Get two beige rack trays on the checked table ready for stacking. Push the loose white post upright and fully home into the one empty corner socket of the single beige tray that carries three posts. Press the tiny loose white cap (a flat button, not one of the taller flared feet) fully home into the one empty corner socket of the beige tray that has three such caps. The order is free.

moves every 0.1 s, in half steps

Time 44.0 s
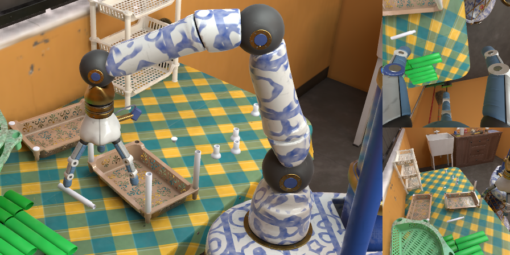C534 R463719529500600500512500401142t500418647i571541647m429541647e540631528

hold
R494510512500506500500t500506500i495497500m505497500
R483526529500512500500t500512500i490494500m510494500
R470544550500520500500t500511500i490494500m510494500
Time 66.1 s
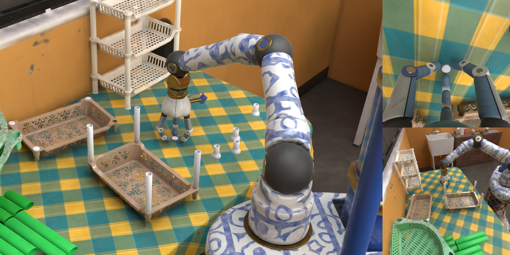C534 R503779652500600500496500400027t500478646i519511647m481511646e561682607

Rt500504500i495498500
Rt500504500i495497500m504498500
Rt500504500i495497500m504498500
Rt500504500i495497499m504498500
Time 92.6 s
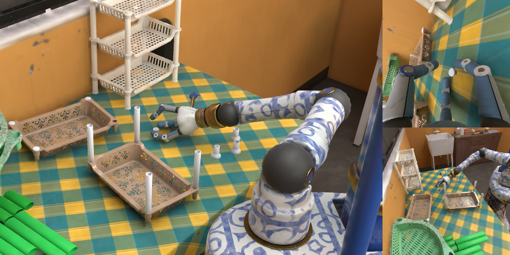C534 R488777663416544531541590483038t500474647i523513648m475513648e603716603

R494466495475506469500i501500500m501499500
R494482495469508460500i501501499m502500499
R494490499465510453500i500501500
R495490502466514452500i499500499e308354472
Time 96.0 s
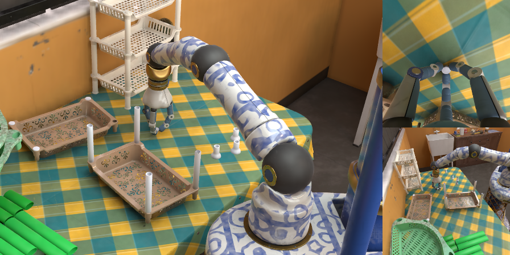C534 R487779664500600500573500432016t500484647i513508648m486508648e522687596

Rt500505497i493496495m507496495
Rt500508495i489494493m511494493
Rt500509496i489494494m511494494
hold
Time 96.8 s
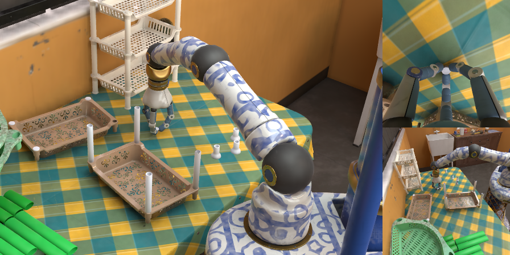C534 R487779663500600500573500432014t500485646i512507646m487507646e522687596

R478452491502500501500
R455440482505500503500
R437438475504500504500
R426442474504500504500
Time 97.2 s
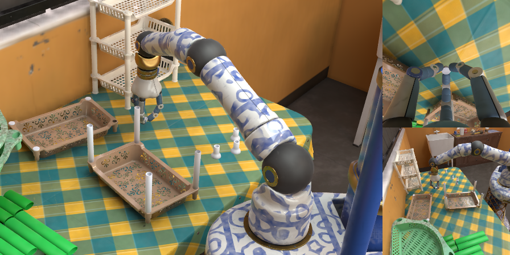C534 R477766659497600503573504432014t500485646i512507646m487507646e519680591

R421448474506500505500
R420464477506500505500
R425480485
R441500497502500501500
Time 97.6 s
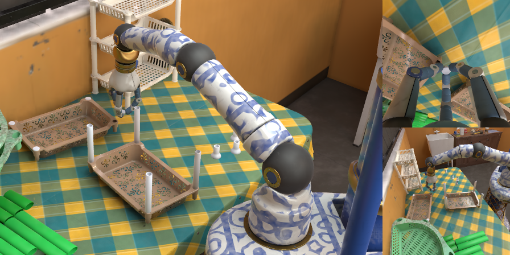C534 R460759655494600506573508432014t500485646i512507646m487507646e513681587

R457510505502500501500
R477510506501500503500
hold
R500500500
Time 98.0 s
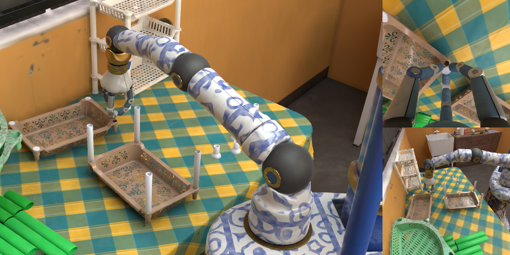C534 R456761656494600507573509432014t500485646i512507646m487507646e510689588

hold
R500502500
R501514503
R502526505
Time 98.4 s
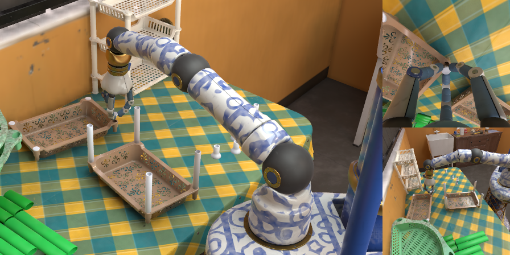C534 R456763656493600507573510432014t500485646i512507646m487507646e510689588

R501520503
R502508501
hold
R500500500
hold
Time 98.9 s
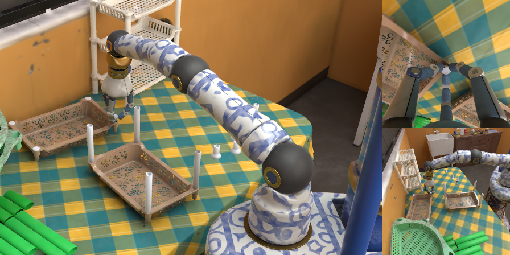C534 R456765656493600507573510432014t500485646i512507646m487507646e510691589

hold
R498502499
R499504497
R499504497
hold
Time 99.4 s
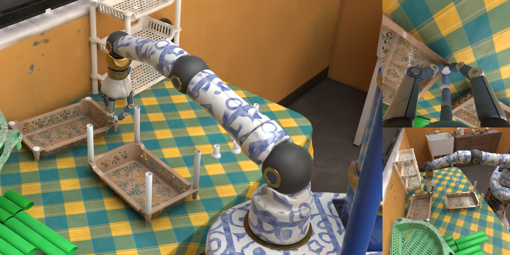C534 R456766656493600507573510432014t500485646i512507646m487507646e510691588

R500502500
R499502497
R499502497
Ri490493494
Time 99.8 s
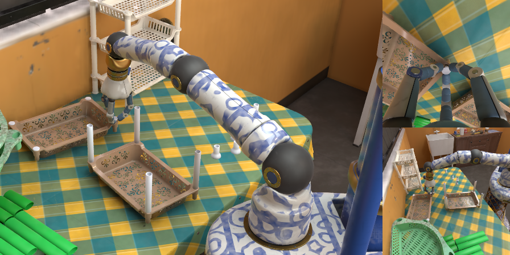C534 R456766656493600507573510432014t500485646i512507646m487507646e510690588

R500502500
hold
R500502500
R500500500
hold
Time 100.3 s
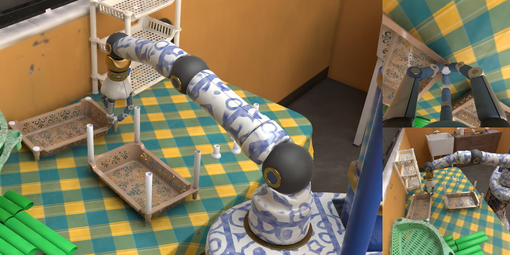C534 R456766656493600507573510432014t500485646i513507646m487507646e510691588

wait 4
Rt500506497i493496496m508496496
Rt500502499i498499499m502499499
Rt500499500i501500500m499500500
Rt500499500i501500500m499501500
Rt500498500i501501500m498501500
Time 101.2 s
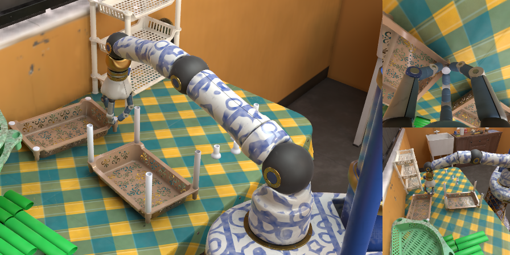C534 R456766656493600507573510432016t500483646i514508647m486508646e510691588

Rt500498500i502501500m498501500
Rt500494500i505503500m494503500
Rt500495500i505503500m493504500
Rm493504500
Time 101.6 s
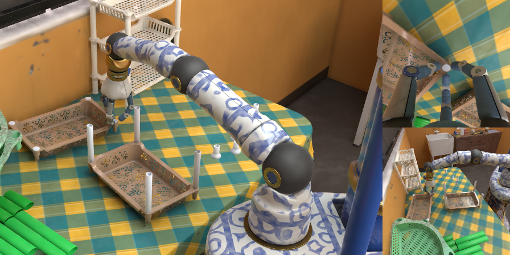C534 R456766656493600507573510432026t500478646i518510647m482510646e510691588

Rm498502500
Ri501501500
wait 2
R499490502t500503500i497499500m501499501
R499484502t500505500i496498500m503498501
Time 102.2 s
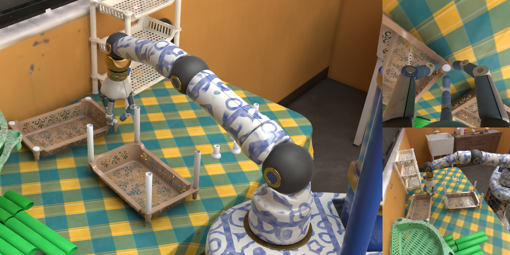C534 R456766656493600507573510432030t500478646i520511647m480512646e510691588

R498488504i496498500
R497496505t500505500i496497500m505497500
Rt500504500i496497500m505497500
Rt500504500i496497500m505497500
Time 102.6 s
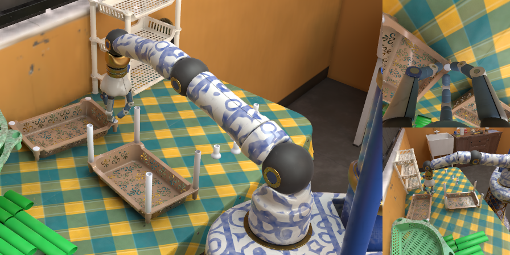C534 R455764657493600507573510432018t500484646i515508647m484509647e510693589

Rt500505500i495498500m505497500
Ri495498500m505497500
Rt500505500i495498500m505497499
Rt500505500i495497499m505497499
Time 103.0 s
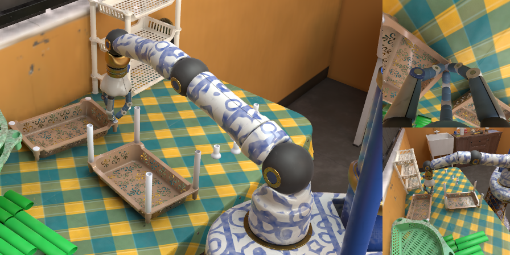C534 R455764657493600507573510432007t500489646i510506647m490506647e510693589

Rt500505500i495497500m505497500
Rt500505500i496497500m504497500
R498502499t500503500i498498500m503498500
Rt500505498i494496497m506497497
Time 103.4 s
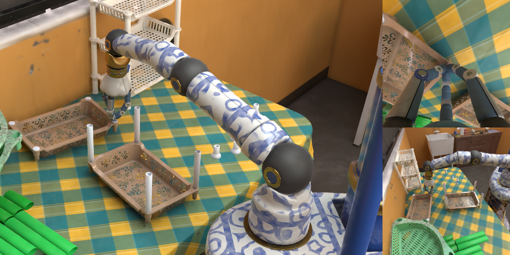C534 R455764657493600507573510432000t500493647i507504648m493504648e510693589

R500504500t500506497i493496496m507496496
hold
R500504500
hold
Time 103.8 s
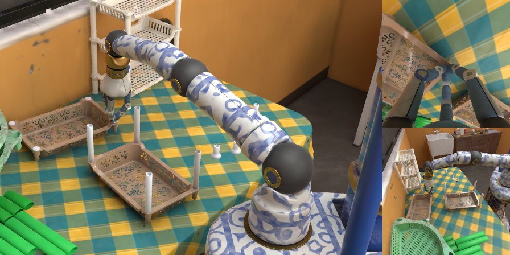C534 R455765657493600507573510432000t500493647i506504648m493504647e510693589

R500502500
R500500500
hold
hold
Rt500505498i494497497m506497497
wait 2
R501478498t500503498i496498497m504497497
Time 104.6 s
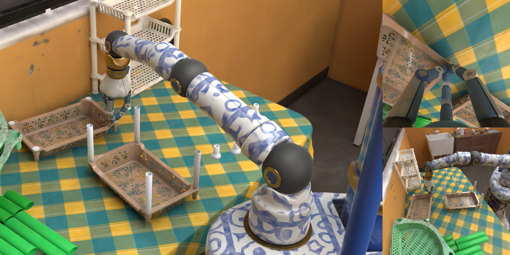C534 R455765656494600507573509432000t500493647i506504648m493504647e510693589

R504454496t500490500i507504500m493504500
R516436481t500473501i523513501m477513501
R525430468t500465500i531518500m473516500
R532426458t500473499i526515499m474515499
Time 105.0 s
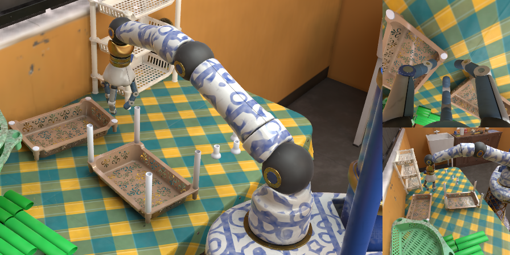C534 R459752652493599507573510432051t500465648i528517648m473516648e512679585

R534432459t500485498
R529444465t500495499i506503499m492504499
R522456473
R513476484
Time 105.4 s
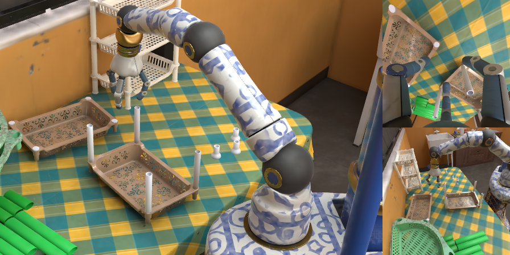C534 R465741645493599507573510432072t500456647i538522647m462522647e516663577

R505492494
hold
hold
R500478500
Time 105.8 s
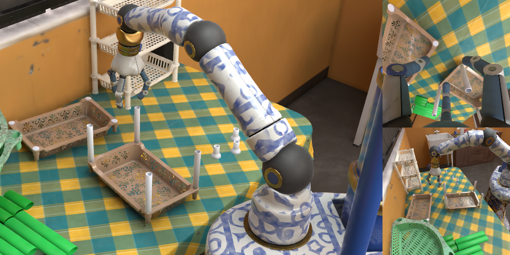C534 R465740645493600507573510432072t500456647i538522647m462522647e517662577

R499456502
R499438502
R499432502
R500436500
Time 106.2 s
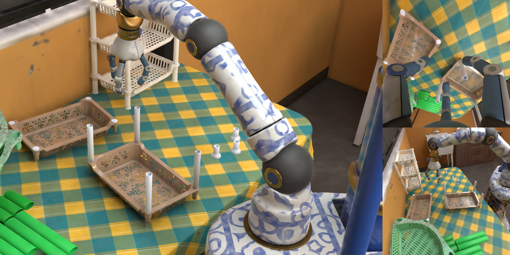C534 R465727645493600507573510432072t500456647i538522647m462522647e518661576

R500448500
R500468500
hold
hold
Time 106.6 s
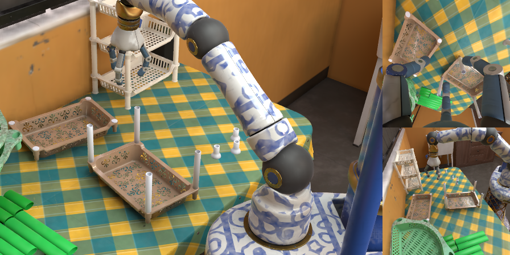C534 R465721645493600507573510432072t500456647i538522647m462522647e518660576

hold
hold
hold
hold
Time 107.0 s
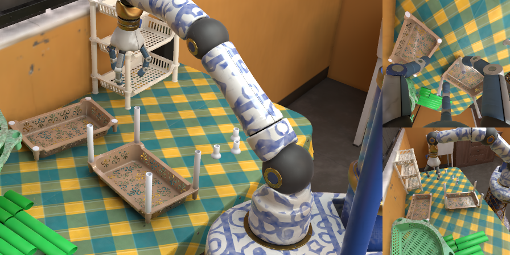C534 R465722645493600507573510432072t500456647i538522647m462522647e518660576

hold
hold
hold
hold
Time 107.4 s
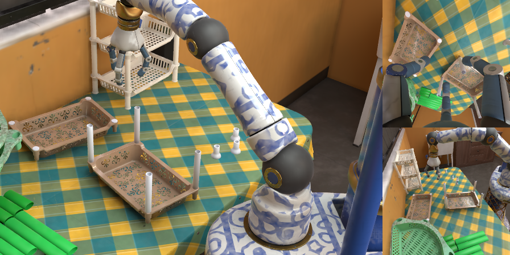C534 R465722645493600507573510432072t500456647i538522647m462522647e518660576

done
